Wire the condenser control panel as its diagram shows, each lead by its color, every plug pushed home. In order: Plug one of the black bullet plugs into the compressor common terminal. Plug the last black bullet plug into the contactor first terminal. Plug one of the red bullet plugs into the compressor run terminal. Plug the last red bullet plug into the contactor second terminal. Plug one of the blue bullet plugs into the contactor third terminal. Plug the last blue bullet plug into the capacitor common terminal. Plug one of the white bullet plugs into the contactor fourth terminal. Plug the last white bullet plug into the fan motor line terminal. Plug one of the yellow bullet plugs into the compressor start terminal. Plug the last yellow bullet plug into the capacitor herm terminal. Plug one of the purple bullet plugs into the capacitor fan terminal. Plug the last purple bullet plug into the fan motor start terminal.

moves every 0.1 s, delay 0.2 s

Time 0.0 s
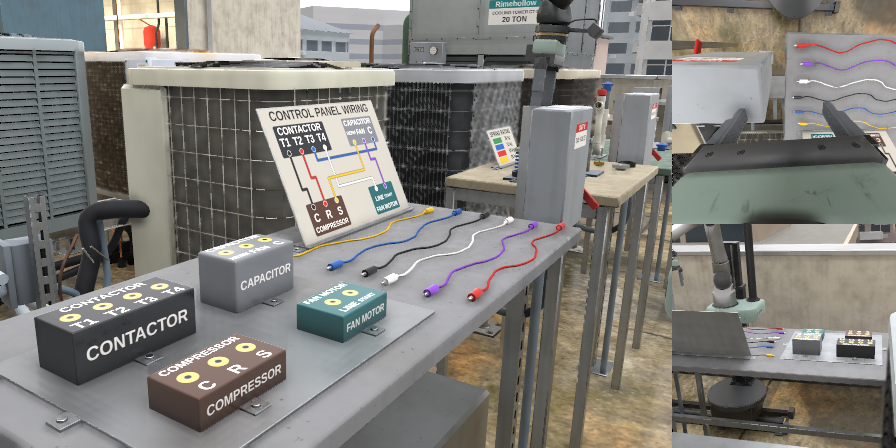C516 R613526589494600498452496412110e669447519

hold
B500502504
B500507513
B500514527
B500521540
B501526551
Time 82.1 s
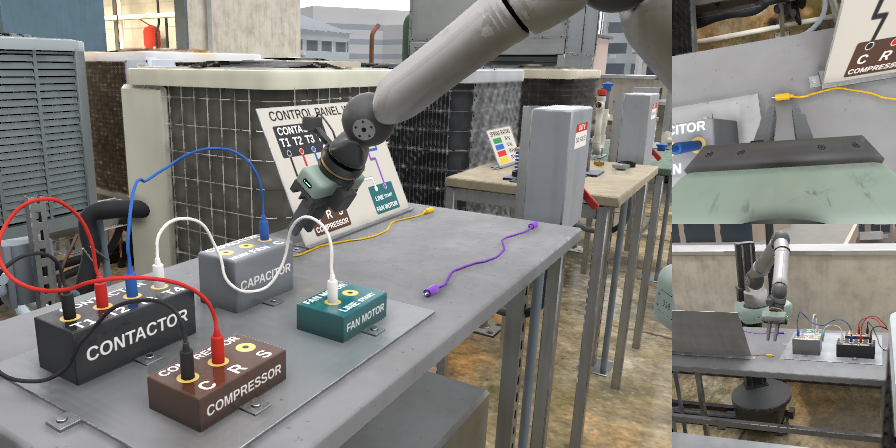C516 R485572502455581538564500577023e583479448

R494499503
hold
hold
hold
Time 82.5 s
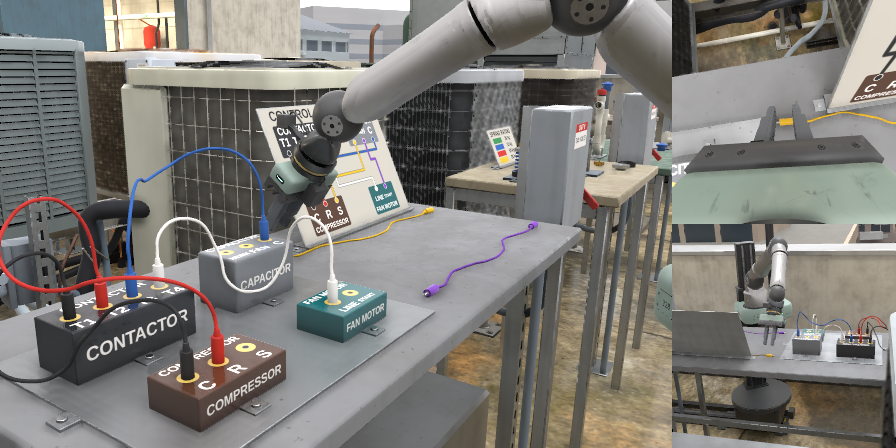C516 R477572507455581538564499577023e578484453

hold
R499503501500500501486
R498508502
R497516503
R496521504
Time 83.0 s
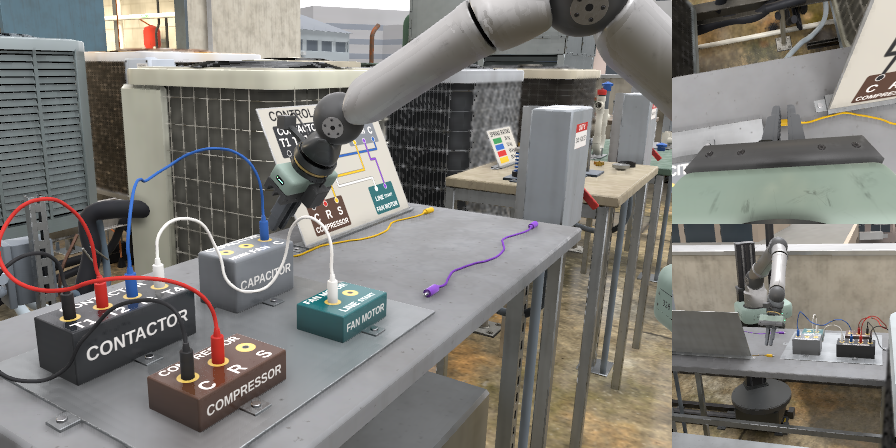C516 R477573507454580538564500577008e578484453

R496523505
R497522504499500500500
R500517501
R505511498
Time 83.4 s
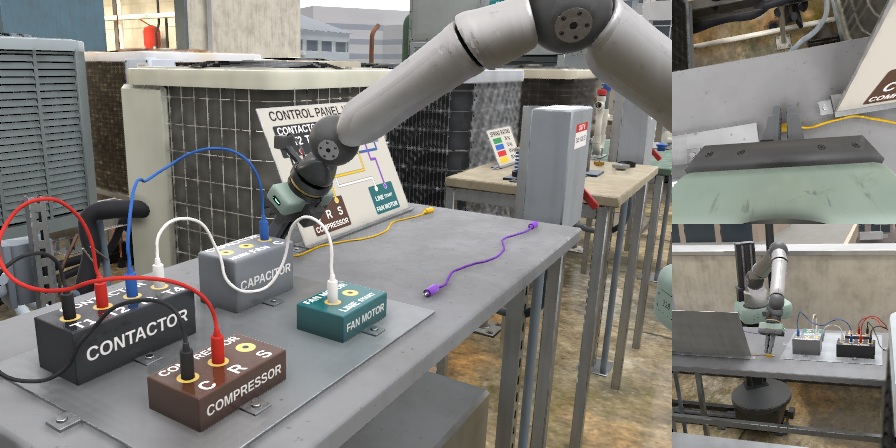C516 R476582509454581538564500577008e575489454

R513505491
R519501486
R523501483
R523500483
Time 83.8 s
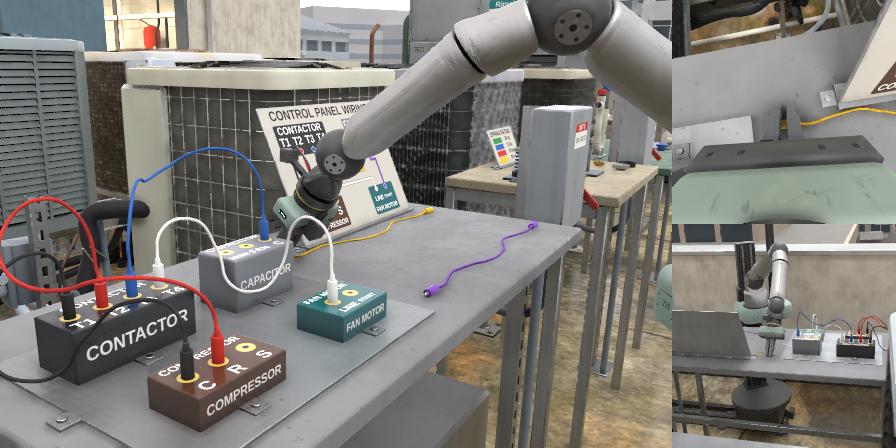C516 R479586507454581537564501577008e574490454

R520499485500500499500
R516497489500500498500
R509490494500500499500
R503483499500500501500
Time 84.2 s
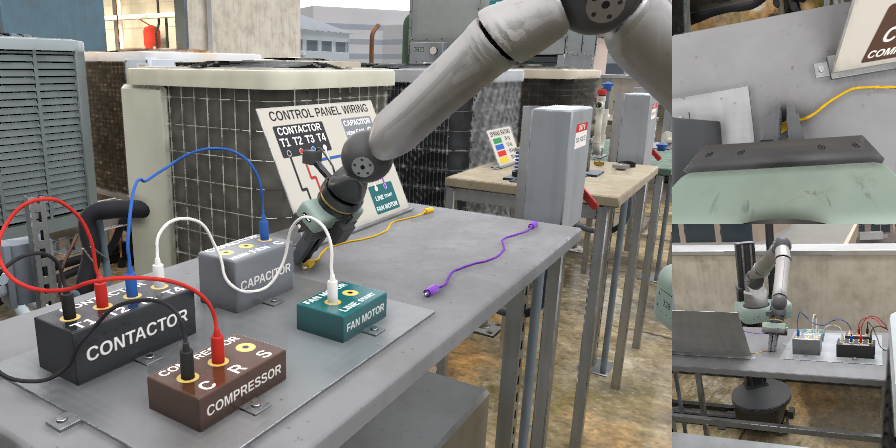C516 R488586500454581537564500577008e580484447

R499483501
R498488501
R499494500
hold
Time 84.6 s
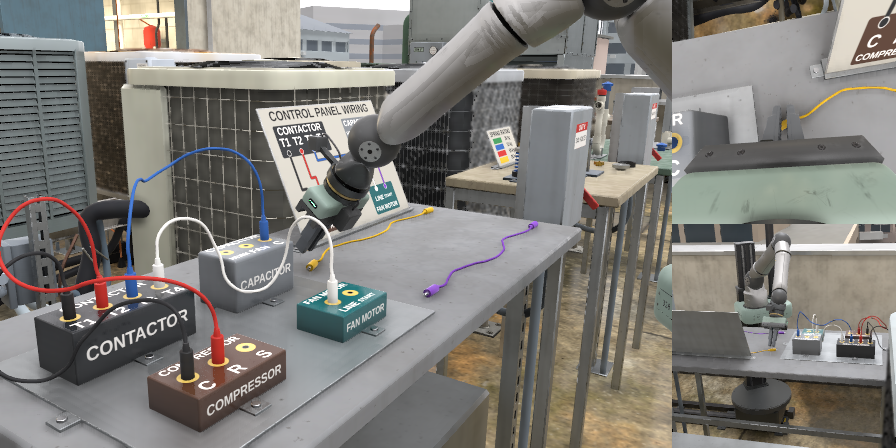C516 R490579499454581537564500577008e583480446

R500499500
hold
R500500500499501500516
R500500501495502502500
R501500501490504504500
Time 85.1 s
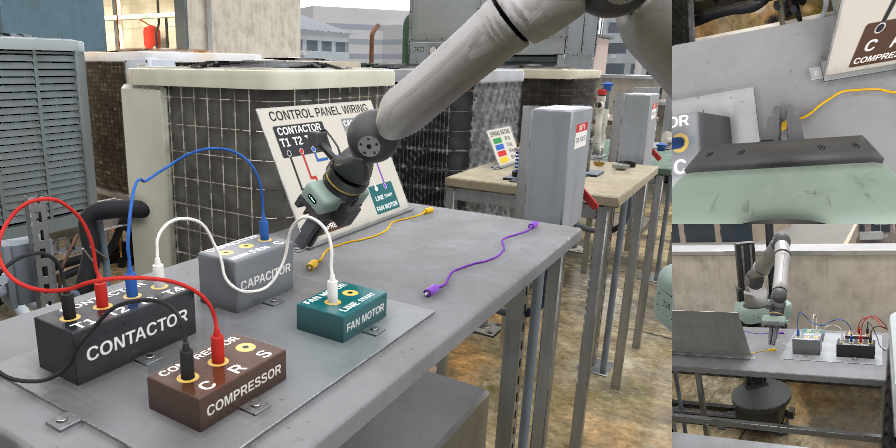C516 R490578499454581537564500577008e584479446

R502500502482507506500
R502499502475510508500
R503497504470512508500
R504496502468512507500
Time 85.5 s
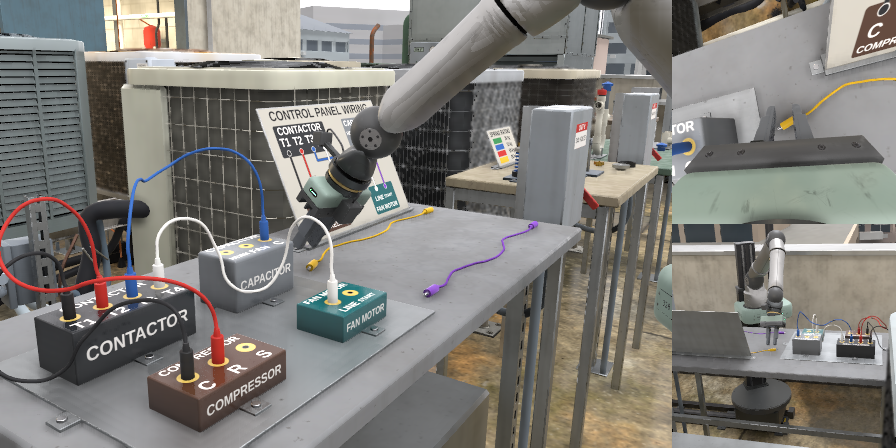C516 R490578499452583527568516571024e585475456

R504496502468513505500
R504495502468513503500
R504496502469513500500
R504496503468513496500
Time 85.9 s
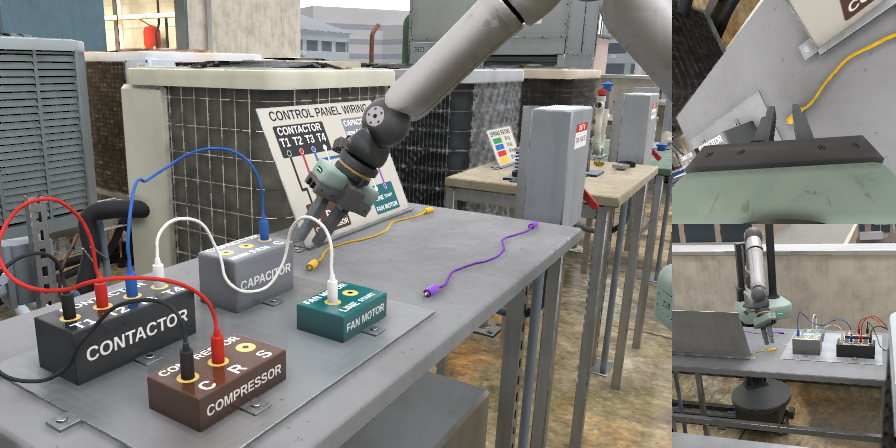C516 R492577501446584498576550541024e592471484

R505496502469512492500
R506497503470511488500
R507496503470511485500
R507497504471510483500
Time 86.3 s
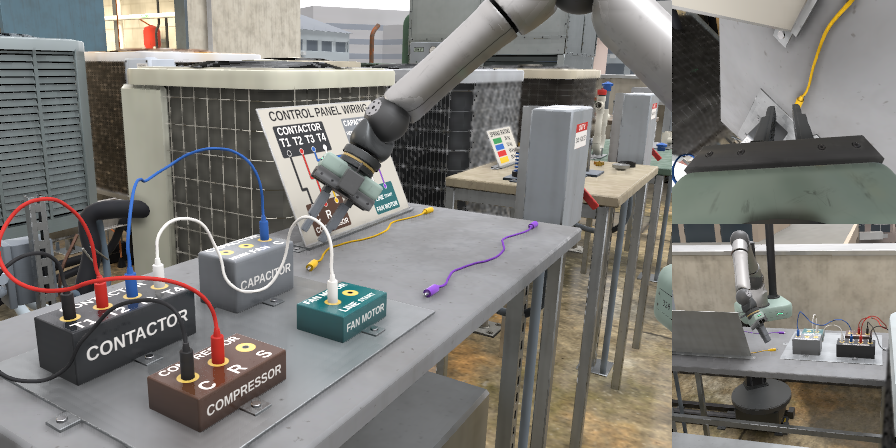C516 R494575502448580470584554500024e594475499

R507497503474509481500
R506497502477508480500
R505497502483505484500
R504498502489503489500
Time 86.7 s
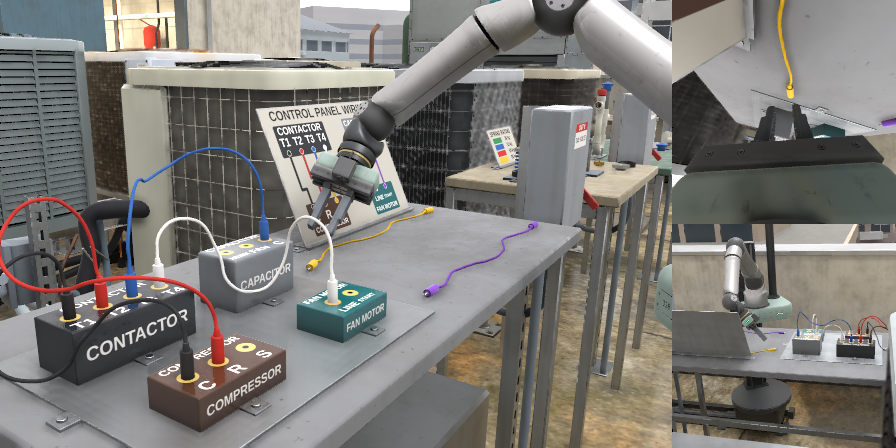C516 R497573504462573444592523468024e590483506

hold
R500500500499500499500
hold
hold
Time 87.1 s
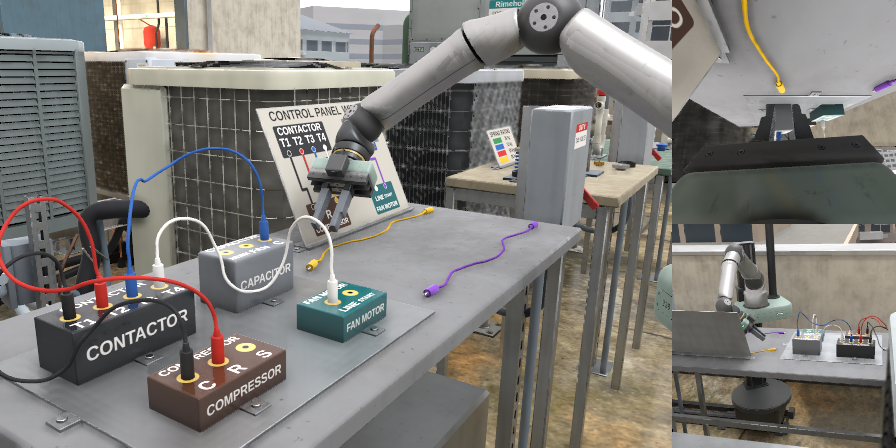C516 R498572504471568433592500460024e587489509

hold
R497504499499497500500
R495509498499493500500
R492518494500492500500
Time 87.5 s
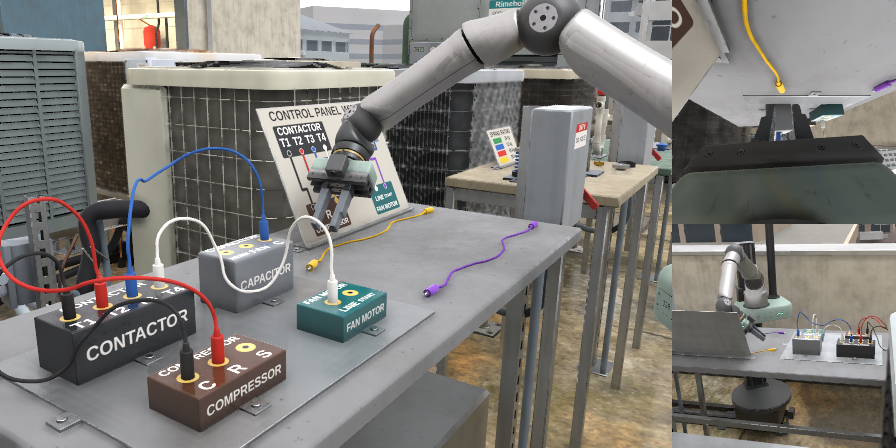C516 R498573504471568433592500461024e587489509

R491523489500492500500
R493524486499494500500
R495522487
R497515490
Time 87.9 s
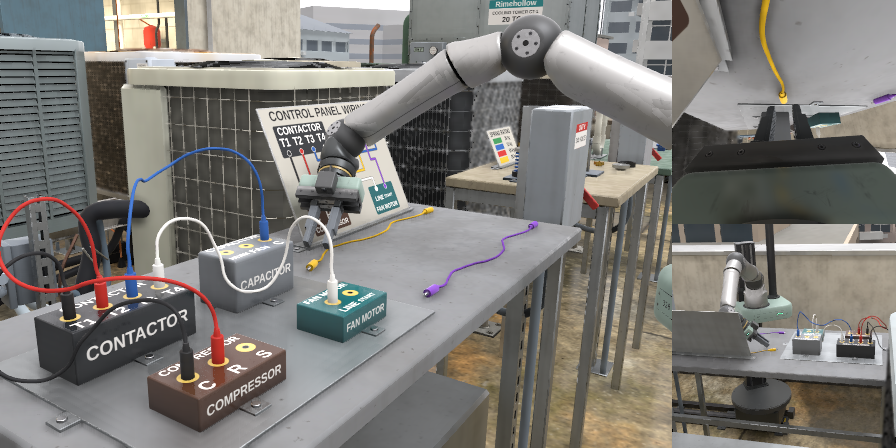C516 R495581501480568429596500472024e581498509

R498508494
R500503497
R500501499500500500477
hold
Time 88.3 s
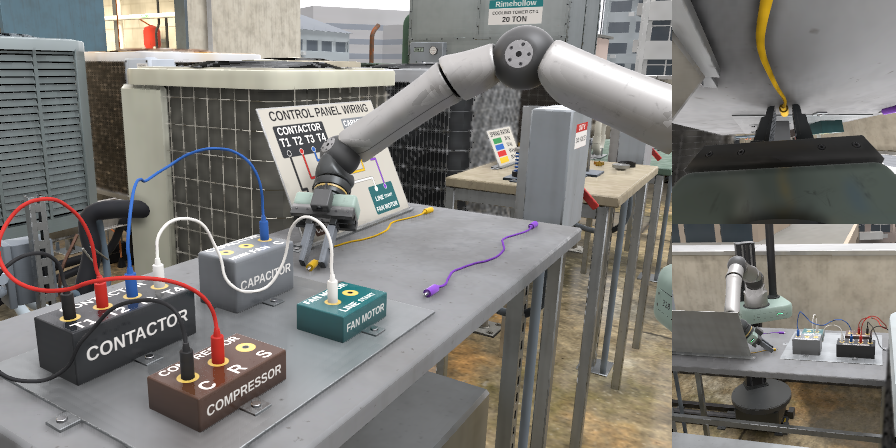C516 R494586497480567429596500473024e578502509

hold
hold
R501500499501500500500
R502493496503498503500
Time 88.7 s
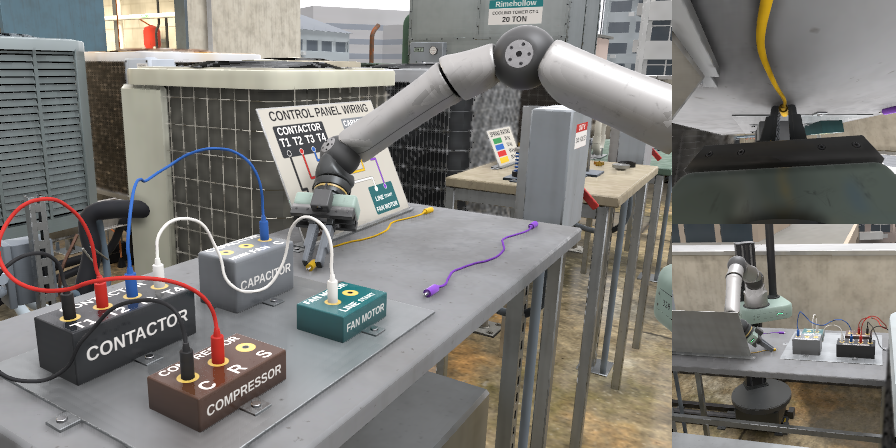C516 R493586497480567429596500473012e578502509

R503483492505495508500
R506469483510491514500
R510459475514488519500
R514455466517486521500
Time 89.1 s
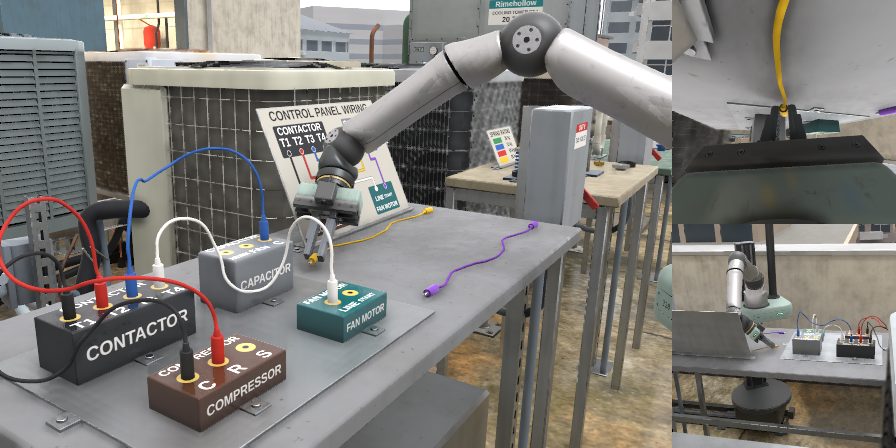C516 R495581494478570432597510479012e580497507

R516457462518484522500
R516457459519483521500
R514458458520483520500
R507463456521483519500
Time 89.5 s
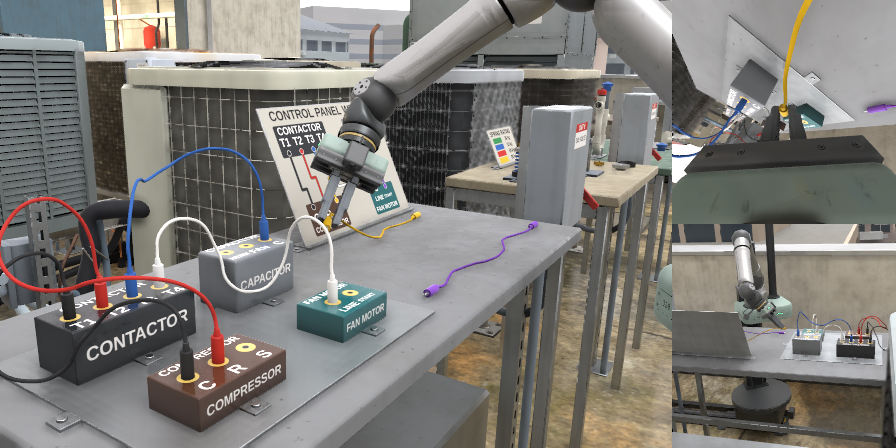C516 R501562479467577445590544507012e594473496

R499470454521483518500
R486478451522483517500
R477483448523483516500
R472488447523483515500
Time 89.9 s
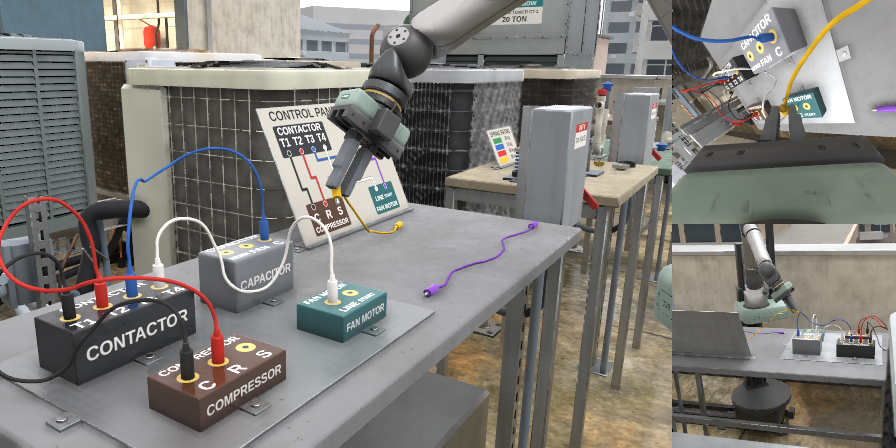C516 R503547459456581460567559545012e608459482

R472491447523483515500
R474499447524483514500
R478509446526483512500
R481519446526483511500
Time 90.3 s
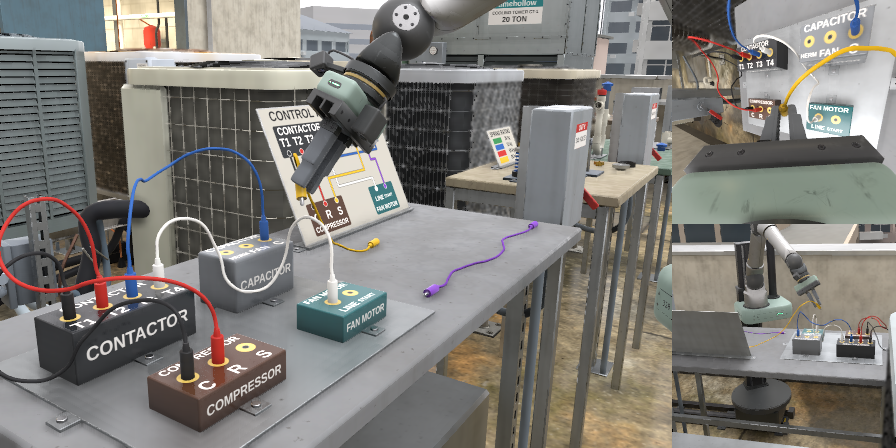C516 R491542435446581476537549579012e606459467

R483526448526484511500
R485530455524486509500
R488532462520489507500
R491535477513493505500
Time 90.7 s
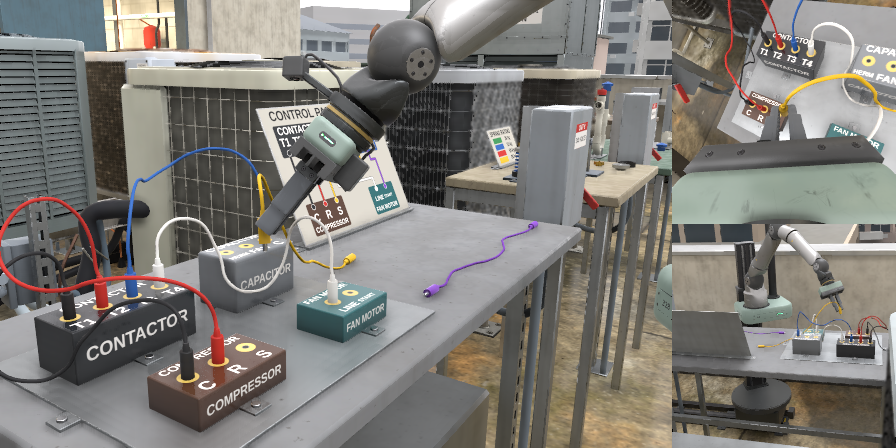C516 R483551412436577492508517598012e599466444

R494536490506497503500
R496528498
R498518500500500499500
R500509500
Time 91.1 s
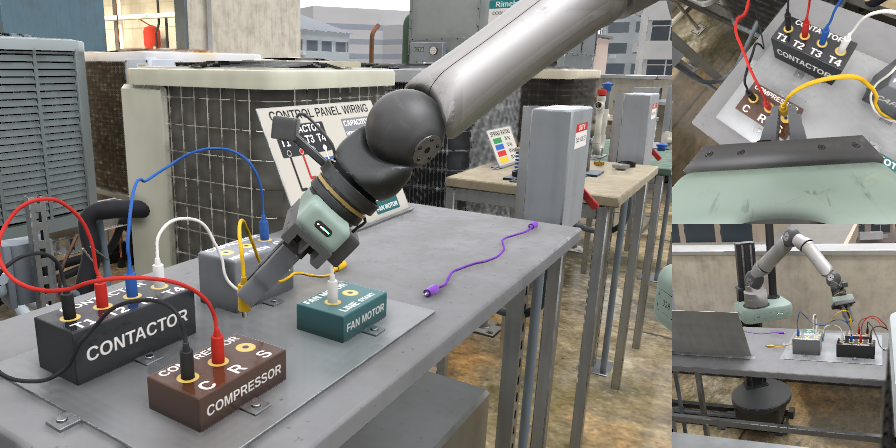C516 R480566403432573498498501600012e596477426

hold
hold
hold
R500500501
hold
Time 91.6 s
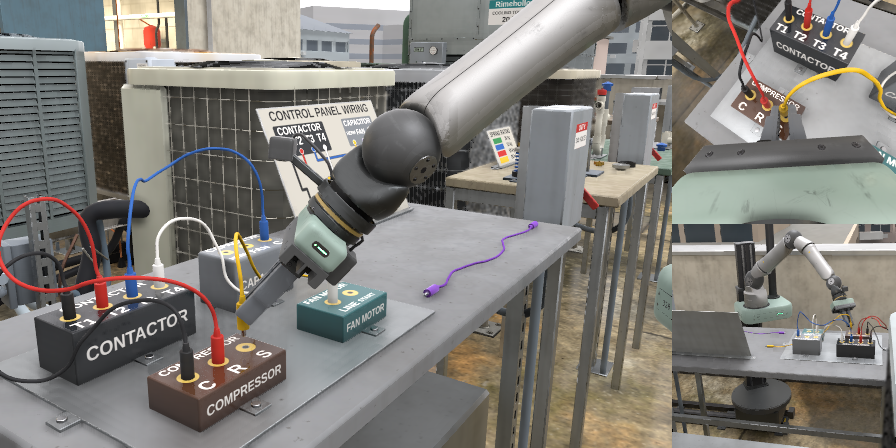C516 R479569403433574498498501600012e594479424

hold
R501505501501500500500
R502510501502500499500
R501512500
R500511499
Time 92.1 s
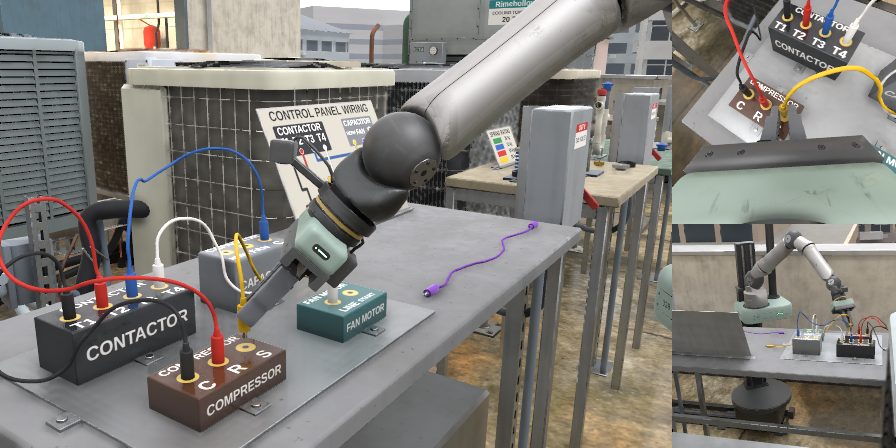C516 R480571403433574499498500600012e594479424

R500515499500500499500
R500520500500500497500
R500518500
R500514501
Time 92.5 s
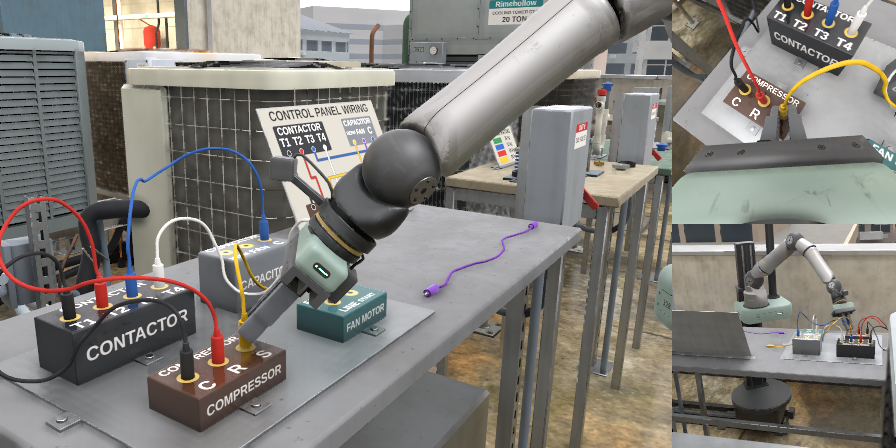C516 R480575403433574499498499600012e593482422

R501506501500500498500
R501499501500500499500
R501497501
hold
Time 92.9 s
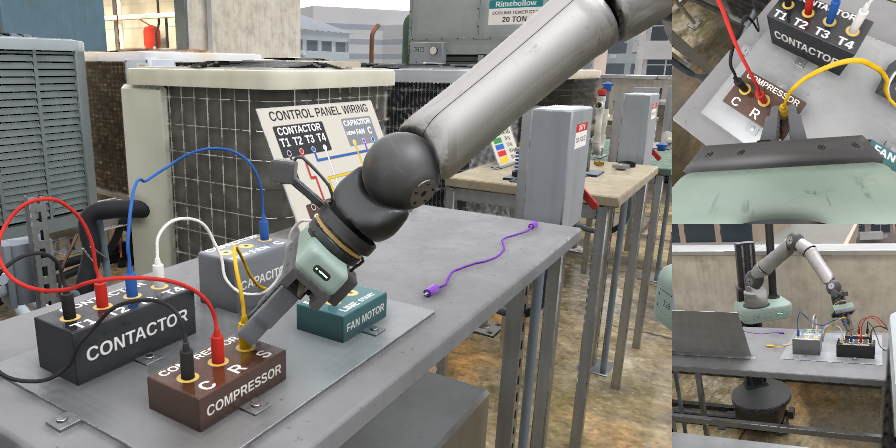C516 R480575403433574498497500600012e593482422

hold
R501497501501501501511
hold
R501498500500500500500
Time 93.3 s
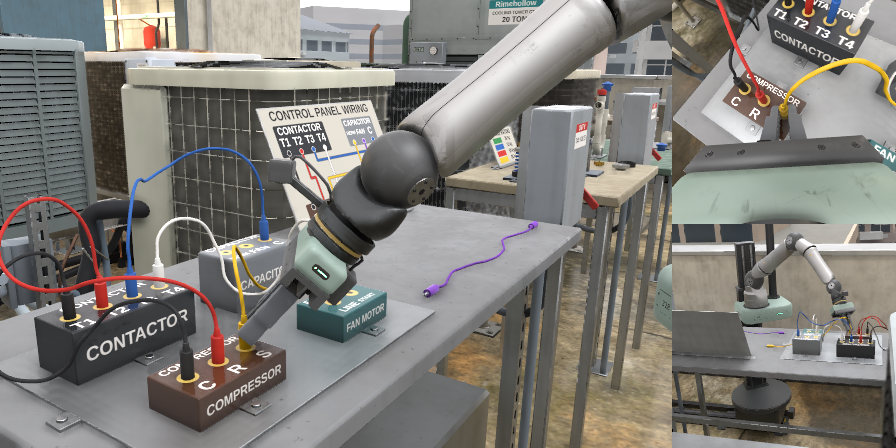C516 R480575403433575499498500600012e592482423

hold
R503498500
R510493499500500499500
R520487501501500499500
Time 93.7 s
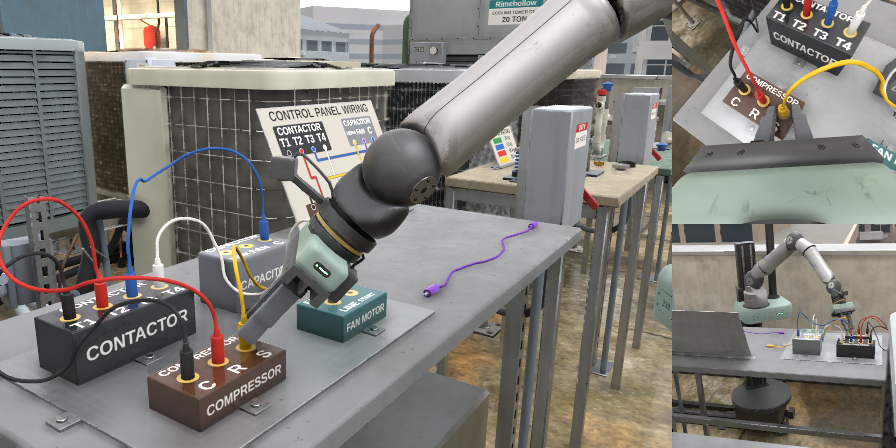C516 R480574403433574499498499600023e593481422

R531479503502500499500
R532474509506498498500
R524473521513496497500
R514475533519495495500
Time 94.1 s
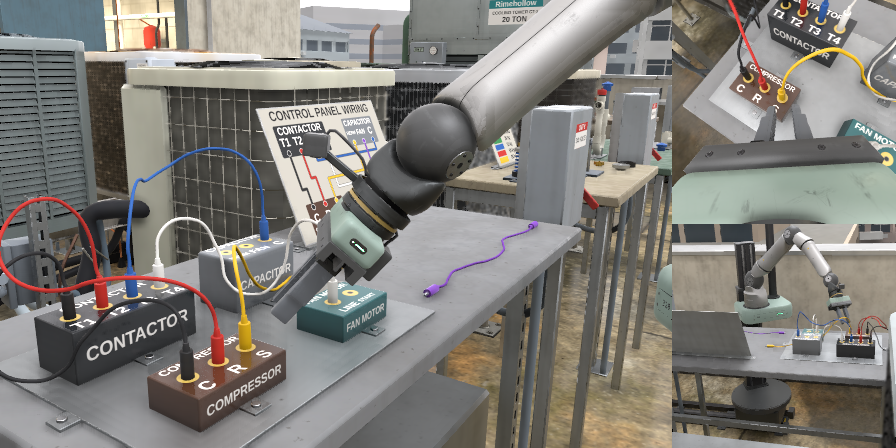C516 R491567404434575501497497600023e601475422

R508475541524493491500
R503474547526492488500
R501474548525491485500
R502476547524491483500
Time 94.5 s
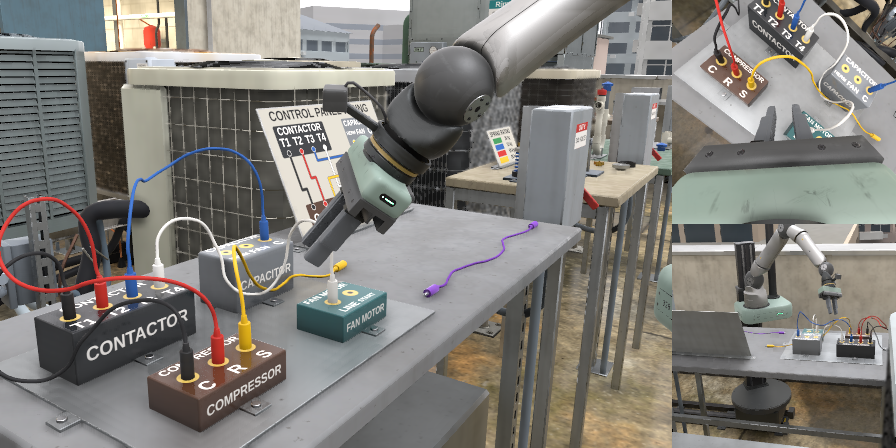C516 R496555420441578518486468594023e608466428

R503481547522491481500
R505492545520490478500
R506506546519490476500
R507518546517491474500
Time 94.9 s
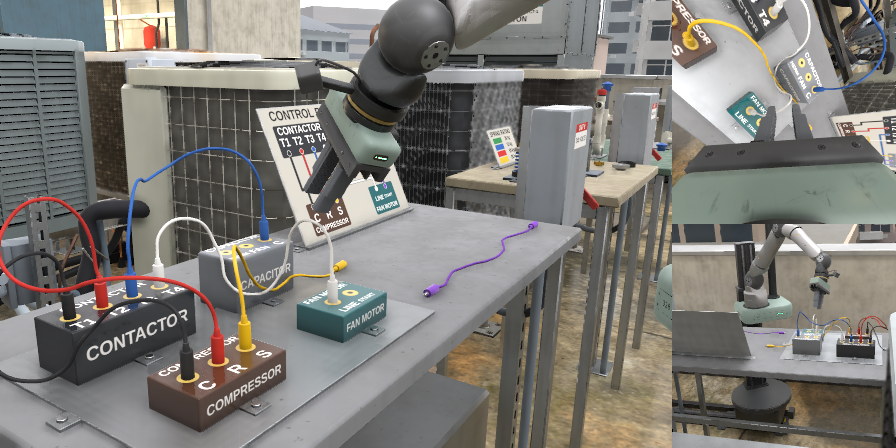C516 R497546440458582539461445574023e605465436

R509524544515491473500
R510526545512491471500
R510526544510492468500
R509525544508493467500
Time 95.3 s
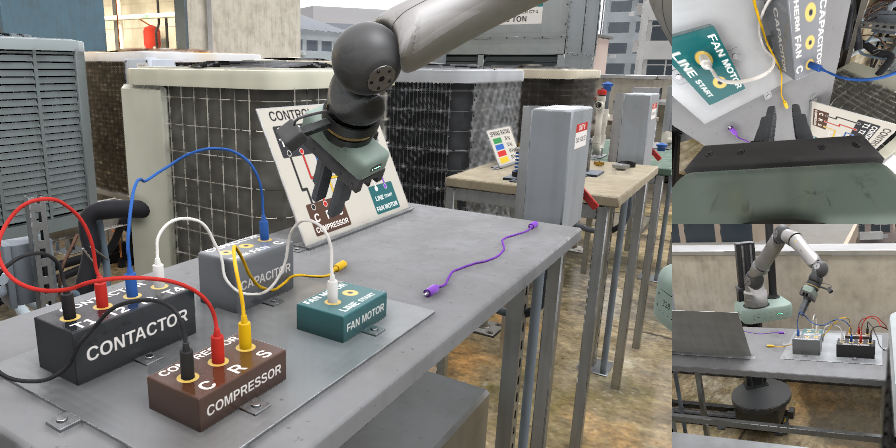C516 R501554460484582556430451552023e594471440

R510524541506493467500
R509519534503495472500
R506513523501497480500
R503507513501498489500
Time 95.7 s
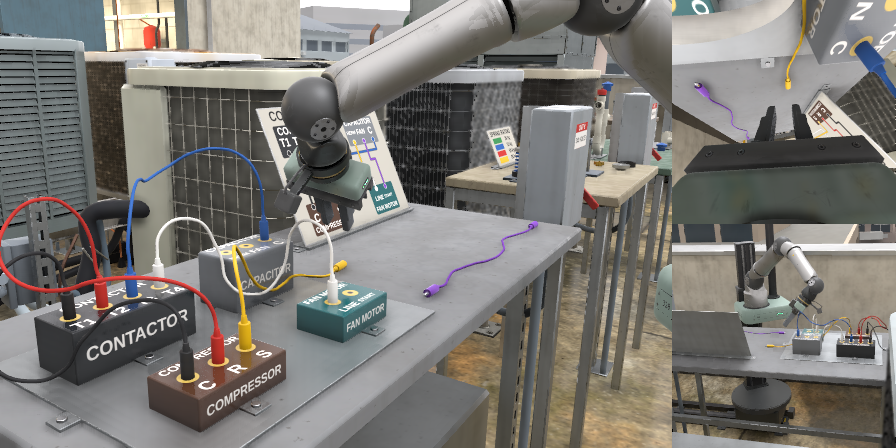C516 R505564479517574565409487539023e580484446

hold
hold
R500500500
hold
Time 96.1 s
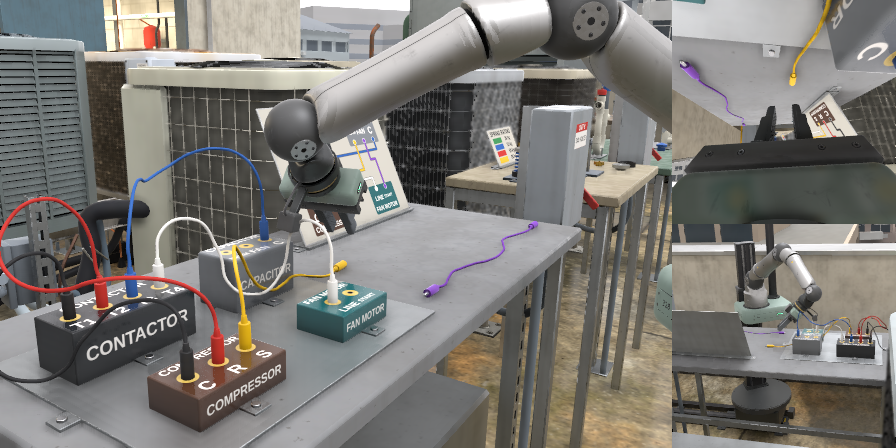C516 R506567484526570566407500537023e574491449

hold
R498505504495502502500
R496512509490504504500
R495523517487505506500
R495532520485506507500
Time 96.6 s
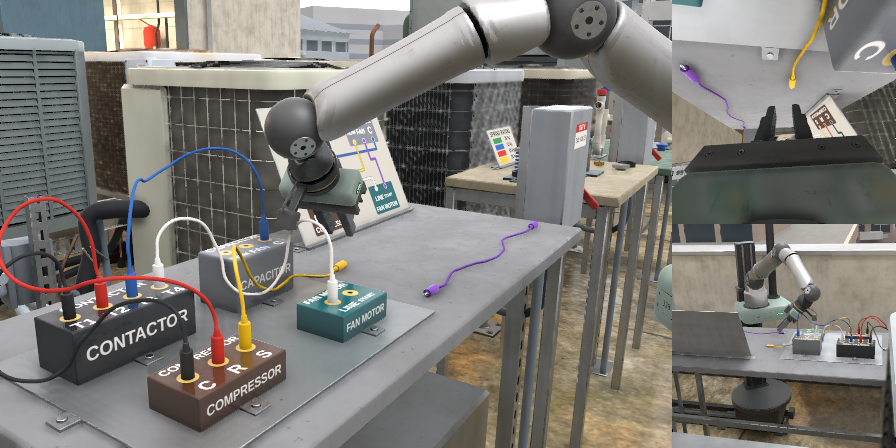C516 R505569485526574562408499539023e574491450

R498535519488504505500
R502532514494502502500
R503522507
R502512505
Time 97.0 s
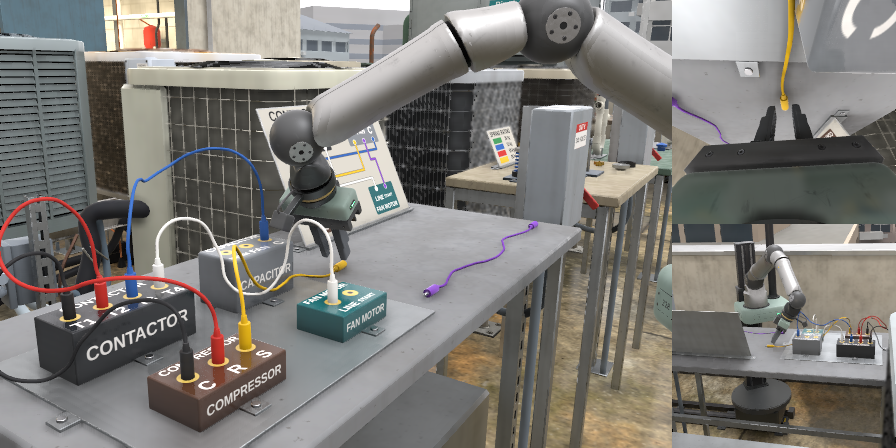C516 R504582493524586545411500546023e572492461

R502505502
R501502501500500500477
hold
hold
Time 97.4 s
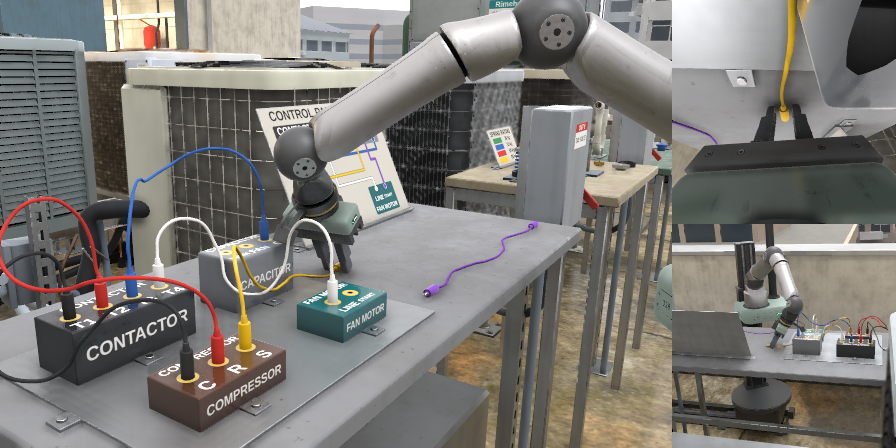C516 R505587495523586545411500546023e571494462

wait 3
R500497498499501505500
R498491495498502512500
R495481490497504521500
R493474486495506528500
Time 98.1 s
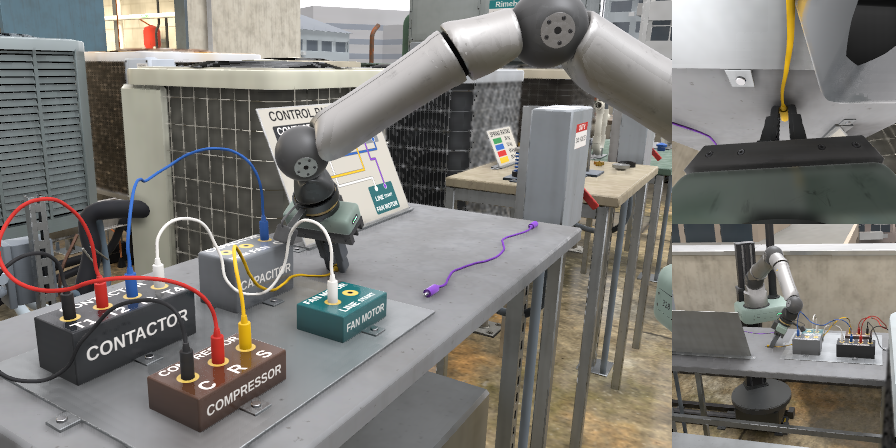C516 R504587495521587544411498546012e572493462

R493470483493508531500
R492469481491508531500
R492469480489508529500
R493469479488508528500
